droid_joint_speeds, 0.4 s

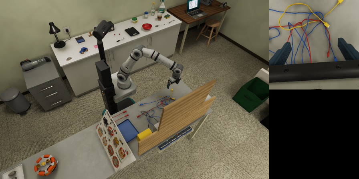R joints 55 20 88 1 75 37, 363 -426 271, -2 5 -100, 100 -3 -2, 104. Torso joints 420. Base. Camera -477 -1093 1481, 33 53 -78, 85 -53 -1

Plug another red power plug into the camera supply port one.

[-0.05, 0.33, -0.05, -0.71, -0.64, 0.65, 0.54, 0.000, 0.000, 0.000, 0.000]
